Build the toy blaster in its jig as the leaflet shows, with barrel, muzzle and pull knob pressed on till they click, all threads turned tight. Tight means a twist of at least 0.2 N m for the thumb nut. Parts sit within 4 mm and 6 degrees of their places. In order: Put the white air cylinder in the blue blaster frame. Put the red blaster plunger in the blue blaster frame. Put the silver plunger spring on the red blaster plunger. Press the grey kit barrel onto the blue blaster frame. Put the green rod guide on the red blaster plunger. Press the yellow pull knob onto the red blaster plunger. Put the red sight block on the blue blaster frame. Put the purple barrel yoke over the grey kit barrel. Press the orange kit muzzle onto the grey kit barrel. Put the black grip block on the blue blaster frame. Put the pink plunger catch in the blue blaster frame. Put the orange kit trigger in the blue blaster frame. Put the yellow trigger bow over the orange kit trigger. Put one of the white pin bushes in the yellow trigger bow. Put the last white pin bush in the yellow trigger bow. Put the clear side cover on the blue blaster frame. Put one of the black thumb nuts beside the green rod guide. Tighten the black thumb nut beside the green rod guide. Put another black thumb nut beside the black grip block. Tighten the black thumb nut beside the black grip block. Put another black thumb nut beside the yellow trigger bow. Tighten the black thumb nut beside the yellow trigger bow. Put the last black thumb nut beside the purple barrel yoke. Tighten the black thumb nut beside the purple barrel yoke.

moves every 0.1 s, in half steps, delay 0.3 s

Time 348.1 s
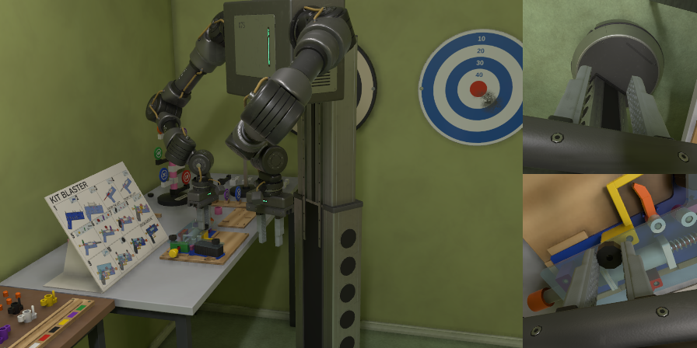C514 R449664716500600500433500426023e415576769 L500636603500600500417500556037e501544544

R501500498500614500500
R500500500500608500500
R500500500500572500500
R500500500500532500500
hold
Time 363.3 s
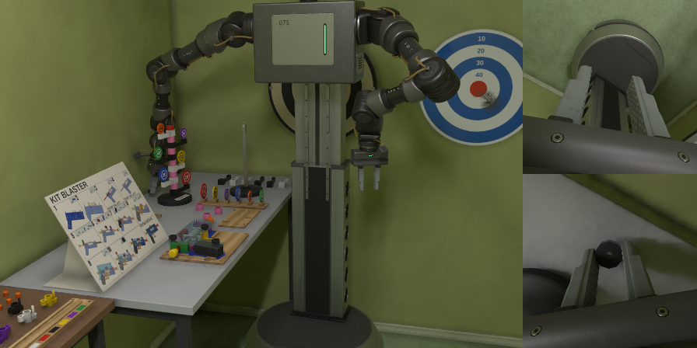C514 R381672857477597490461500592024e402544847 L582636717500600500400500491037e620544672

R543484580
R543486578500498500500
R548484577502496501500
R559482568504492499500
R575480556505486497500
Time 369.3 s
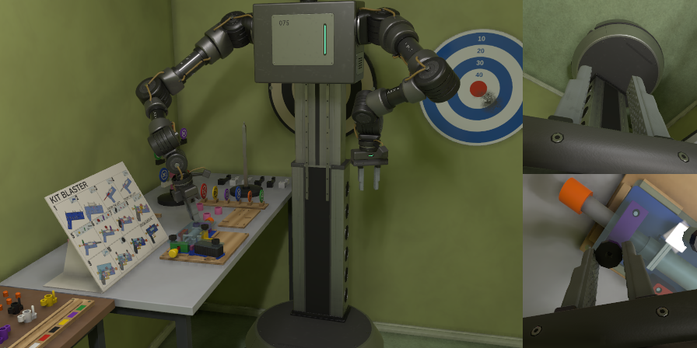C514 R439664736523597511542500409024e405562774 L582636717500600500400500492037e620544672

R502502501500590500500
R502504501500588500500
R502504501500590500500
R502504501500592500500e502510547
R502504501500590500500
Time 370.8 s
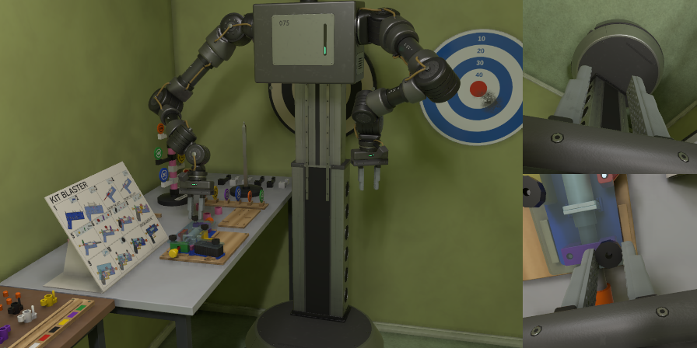C514 R439664737491597476406500534024e411576807 L582636717500600500400500492037e620544672

R502504501500500500510
R502504501500500500508
hold
hold
R501498498502478501500
R501498498504434501500
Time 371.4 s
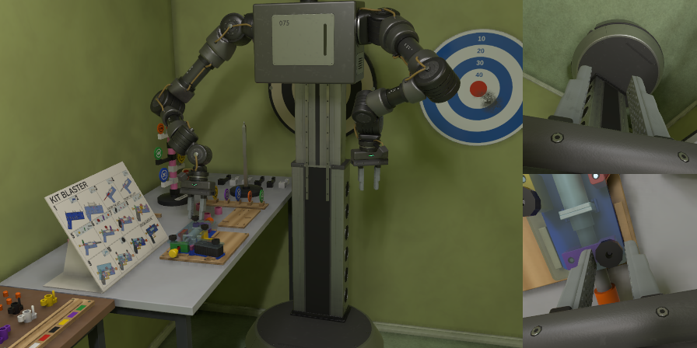C514 R440664737491597476407500536032e412577807 L582636717500600500400500492037e620544672

R498498499506396500500e462460474
R498500499506382500500
R496500499508378500500
R500500500508378502500
R500498500505378504500
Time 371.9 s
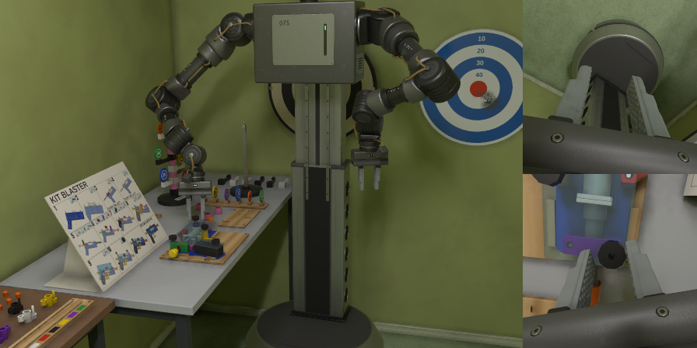C514 R440664737502597478401499487032e408573804 L582636717500600500400500492037e620544672

R502498501505378506500
R502498501504378507500
R502498499502380507500e502482432
R499500498500378506500
R501500498500380506500
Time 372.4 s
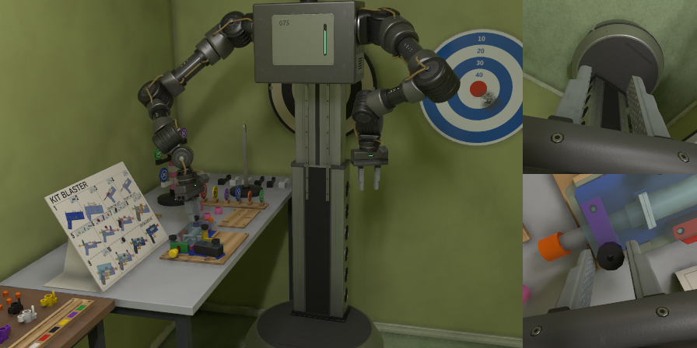C514 R439664737515599494464500407032e404567791 L582636717500600500400500492037e620544672

R499500502498378506500
R500498500496380505500
R500498500494378505500
R502498501495378503500
R499500502495380503500
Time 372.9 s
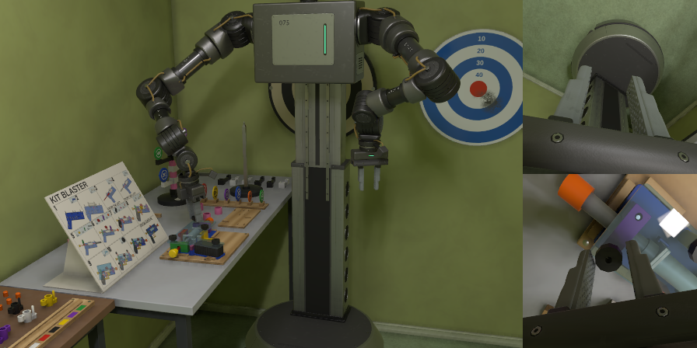C514 R439664736509599507565500424032e405563776 L582636717500600500400500492037e620544672

R500500500494380500500
R502500501494378498500
R502498501495378496500
R500498500495380496500e489474488
R500500500495380494500
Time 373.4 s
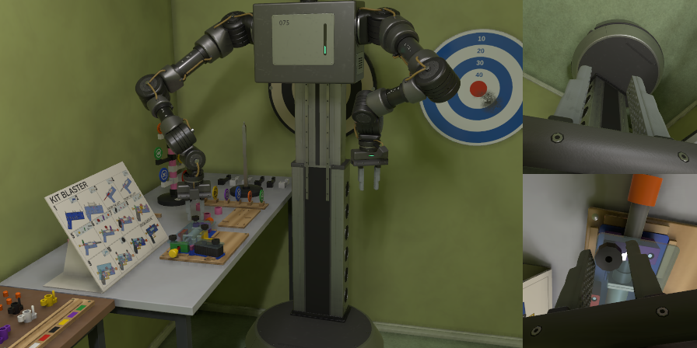C514 R439664736499600506598500521032e405559769 L582636717500600500400500492037e620544672

R500500500495402494484
R500500500499446498500
hold
hold
R500498500500522500500
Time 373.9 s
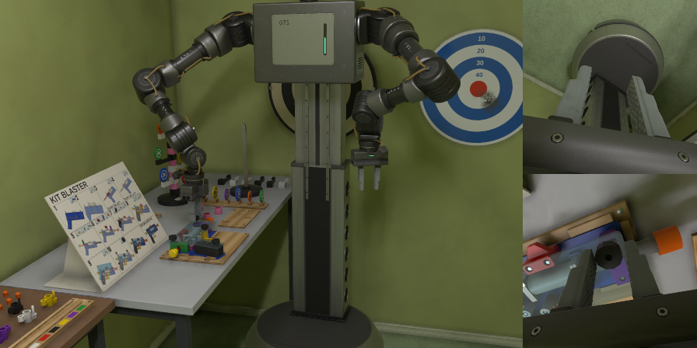C514 R440664736500600500539500592025e403554766 L582636717500600500400500492037e620544672

R500498500500564500500
R500498500498600499500
R499500502498616499500
R499498502500616500500
R501498502500618500500
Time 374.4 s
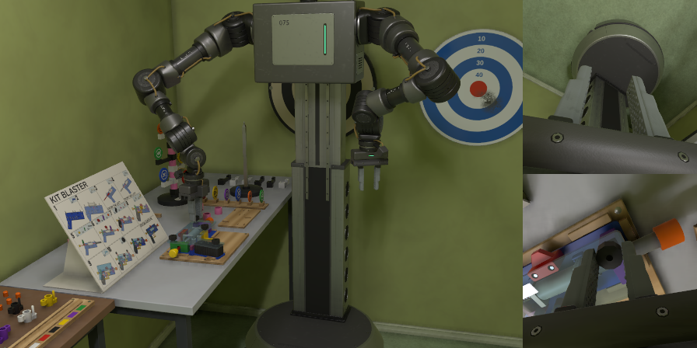C514 R440664736499600500561500579025e403554767 L582636717500600500400500492037e620544672

R501500502500618500500
R501500502500616500500e503516518
R501500502499616502500
R503500503499616502500
R503500503500618500500
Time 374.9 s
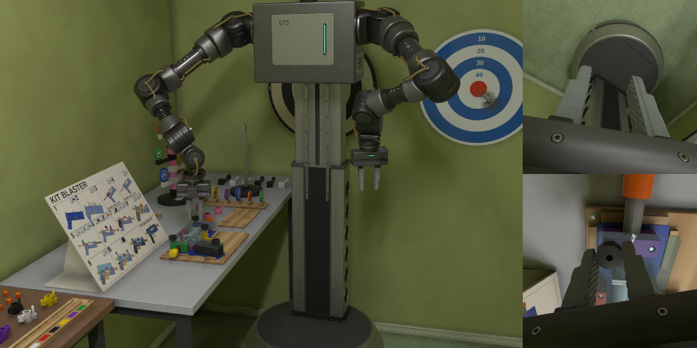C514 R439664736500600500599500488025e404560773 L582636717500600500400500492037e620544672

R503500503500616500500
R504500501500616500500
R504500501500616500500
R504500501500616500500
R504500501500618500500e509516513
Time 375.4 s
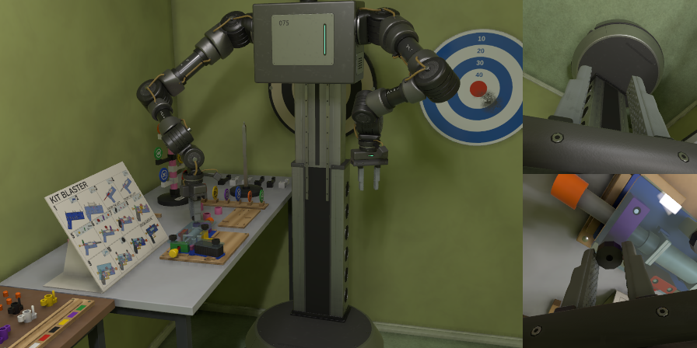C514 R439664736500600500530500405025e405565779 L582636717500600500400500492037e620544672

R504500499500618500500
R504500499500618500500
R502500499500616500500
R502500499500616500500
R502500499499618502500
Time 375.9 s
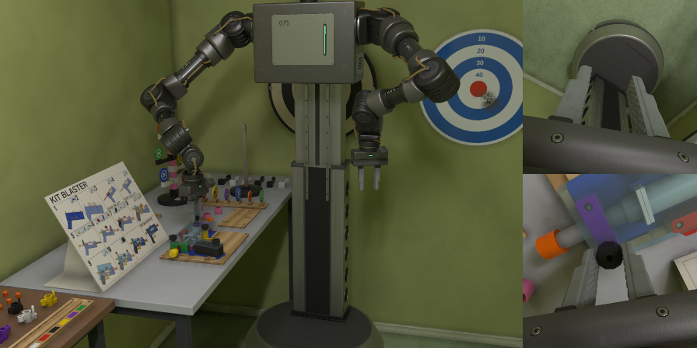C514 R439664737500600500434500425025e408570784 L582636717500600500400500492037e620544672

R502500499499620502500
R502500499499620502500
R502500499499618502500
R501500498499616502500
R501500498499616502500e515516513
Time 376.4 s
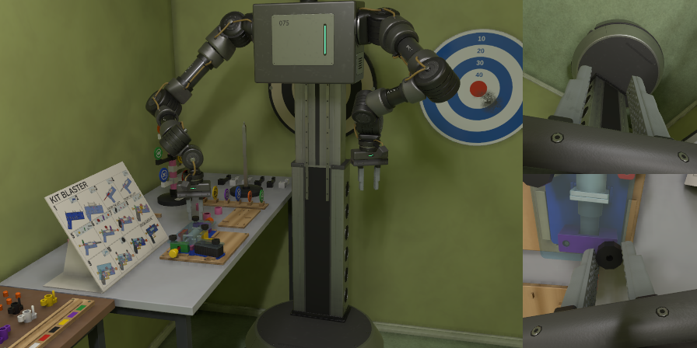C514 R439664737500600501400500508025e411574787 L582636717500600500400500492037e620544672

R500500500499596502510
R500500500499556502508
hold
hold
hold
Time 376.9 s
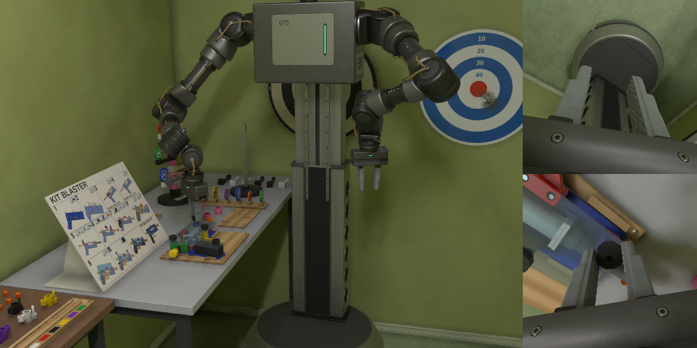C514 R440664736500600500448500585027e415579790 L582636717500600500400500492037e620544672

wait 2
R500498500500452500500
R500498500500404500500
R500498500500378500500
R499500502500378500500
R499500502501376498500
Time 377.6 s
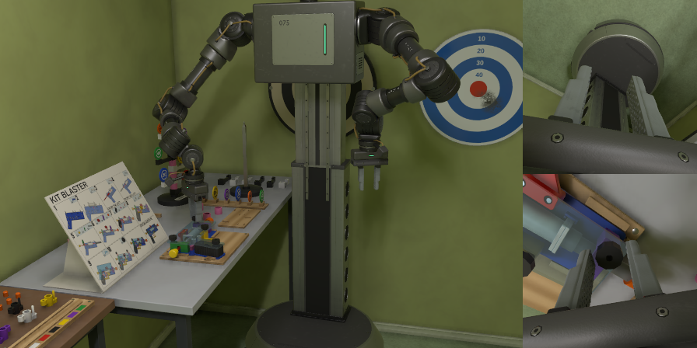C514 R440664736499600500433500574033e414578790 L582636717500600500400500492037e620544672

R498500501500376500500
R500500500500378500500
R500498500500378500500e481474480
R500498500500376500500
R500498500500376500500
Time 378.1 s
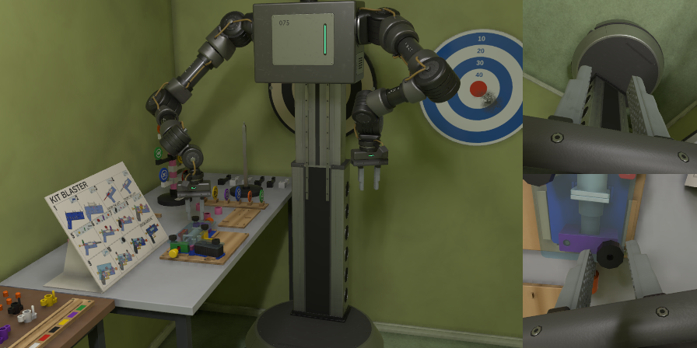C514 R439664737500600499403500476033e410573787 L582636717500600500400500492037e620544672

R500500500500376500500
R500500500500376500500
R500500500500376500500
R500498500500378500500
R500498500500378500500
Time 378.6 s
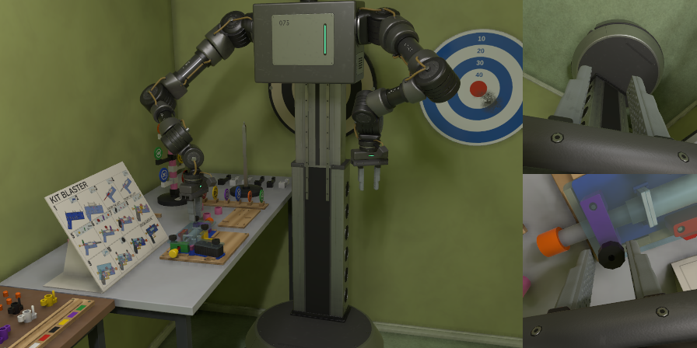C514 R439664737500600500477500403033e406567782 L582636717500600500400500492037e620544672

R500498500500378500500
R501500498500376500500e491476474
R500500500500376500500
R500498500500376500500
R500498500500378500500
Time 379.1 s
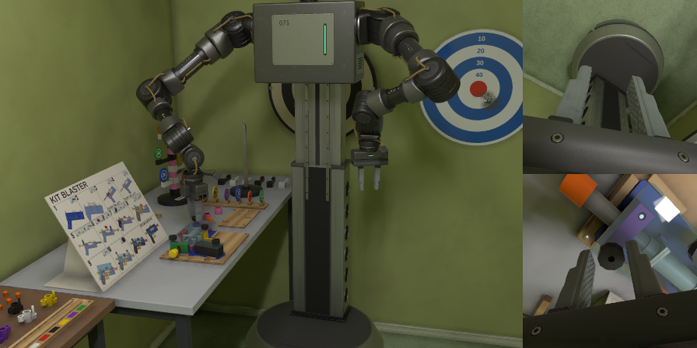C514 R439664737500600500568500426033e404563778 L582636717500600500400500492037e620544672

R500498500500376500500
R500500500500384500484
R500500500500426500500
hold
R502500501500494500500
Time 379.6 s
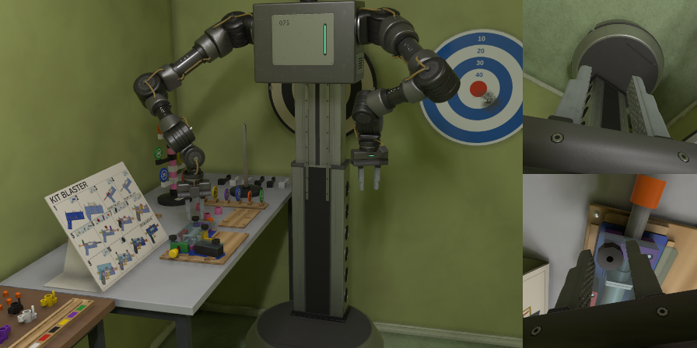C514 R439663737500600500596500526033e403558772 L582636717500600500400500492037e620544672

hold
hold
R502500501500510500500
R502500501500550500490
R502500501500594500500
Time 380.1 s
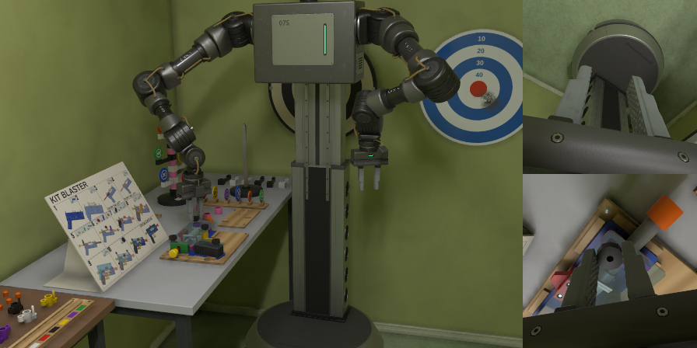C514 R439663736500600500582500557025e403556770 L582636717500600500400500492037e620544672

R500500500498618499500
R500500500498624499500
R500500500500622500500e503514518
R500500500500624500500
R500500500500622500500
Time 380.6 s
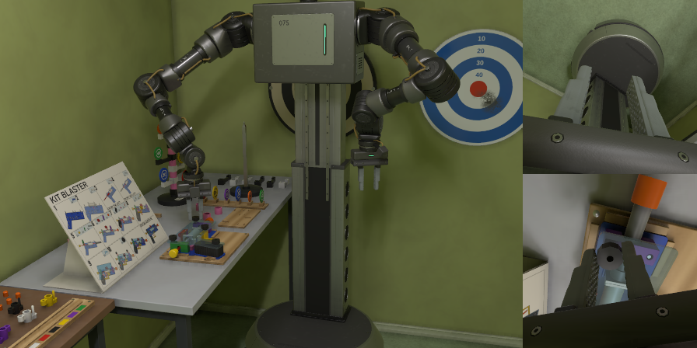C514 R439663736500600500600500495024e403560775 L582636717500600500400500492037e620544672

R500500500500624500500
R500500500500624500500
R499500502500624500500
R499500502500622500500
R500500500500624500500
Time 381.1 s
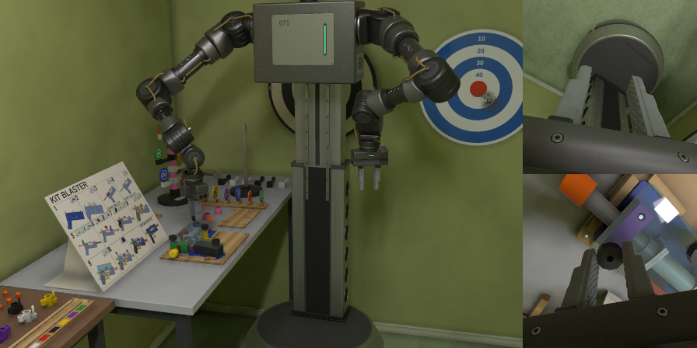C514 R439663736500600500542500409024e405565779 L582636717500600500400500492037e620544672

R502500501500622500500
R502500501500624500500e510516514
R502500501500624500500
R502500501500624500500
R502500501500622500500
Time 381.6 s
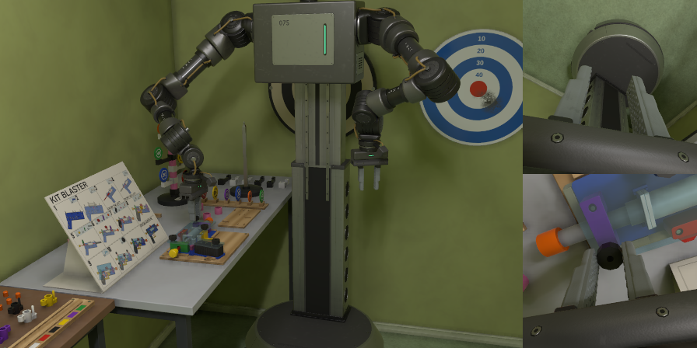C514 R439664736500600500439500421024e408570784 L582636717500600500400500492037e620544672

R502500501500624500500
R502500501500622500500
R502500501500622500500
R502500501500624500500
R501500502500618500510
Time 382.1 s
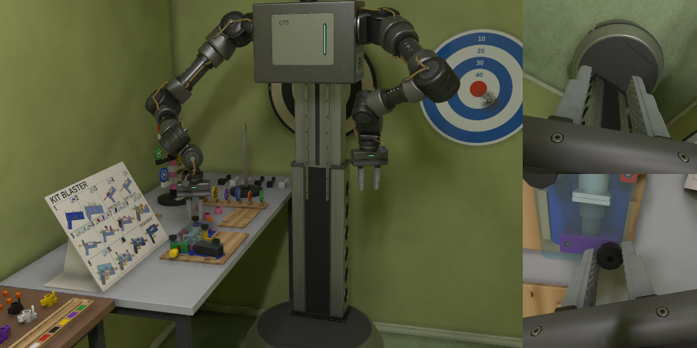C514 R439664736500600500400500507024e411574788 L582636717500600500400500492037e620544672

R501500502500578500508e508510507
R502500501500530500500
R502500501500506500500
hold
hold
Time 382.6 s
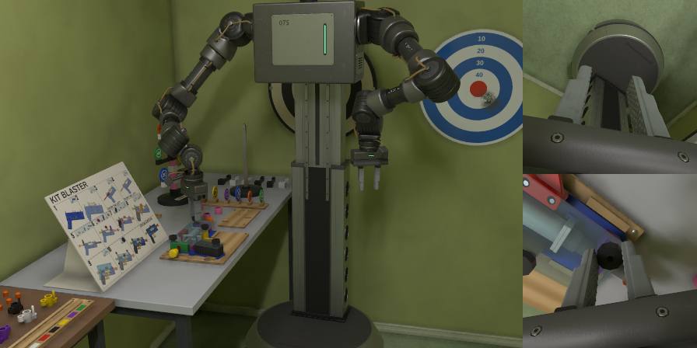C514 R439664736500600500449500586024e415579791 L582636717500600500400500491037e620544672

hold
hold
R500500500500450500500
R500500500500402500500
R498500499500380500500
R500500500500378500500
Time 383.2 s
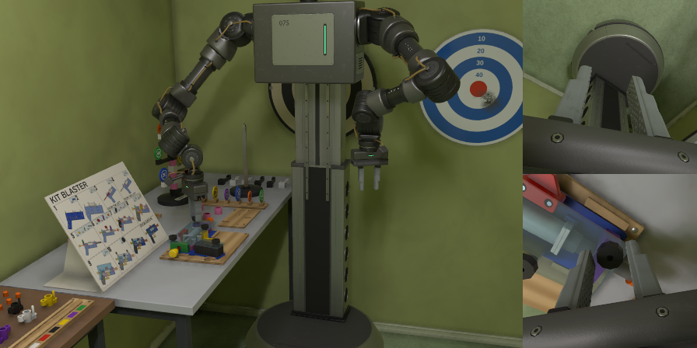C514 R439664737500600500442500581032e415578790 L582636717500600500400500492037e620544672

R499500502500378500500
R499498502500376500500
R500498500500376500500
R500500500500378500500
R500500500500378500500e484476478
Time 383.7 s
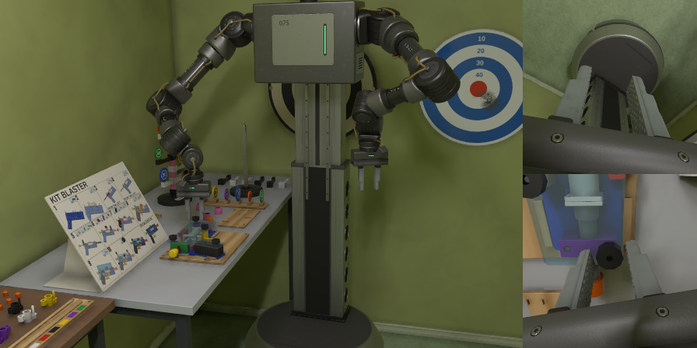C514 R439664737500600500401500487032e410573787 L582636717500600500400500492037e620544672

R500500500500376500500
R500500500500378500500
R500500500500376500500
R500498500500376500500
R500498500500378500500
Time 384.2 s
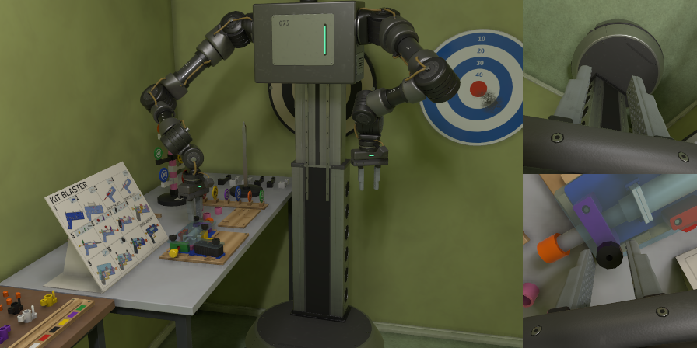C514 R439664737500600500465500406032e407568782 L582636717500600500400500491037e620544672

R500500500500378500500
R500500500500376500500
R500500500500376500500
R500500500500378500500e492476477
R500500500500376500500
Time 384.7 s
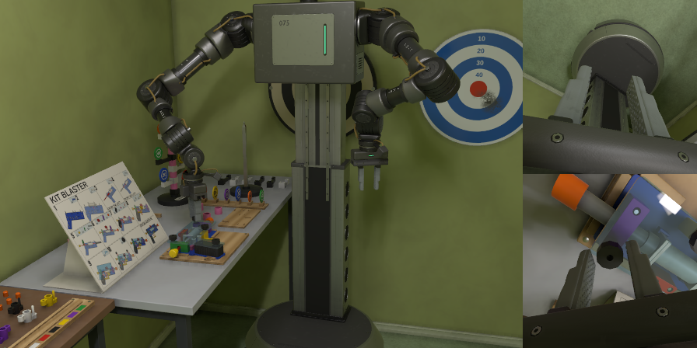C514 R439664737500600500567500426032e404563778 L582636717500600500400500492037e620544672

R500498500500376500500
R500500500500376500500
R500500500500386500484
R500500500500424500500
R500498500
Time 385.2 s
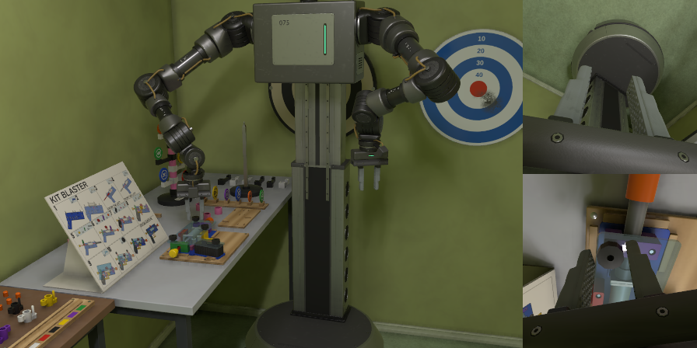C514 R439664737500600500599500514032e403559773 L582636717500600500400500492037e620544672

hold
R500498500500508500500
R500498500500548500500
R500500500500592500500
R500500500500618500500
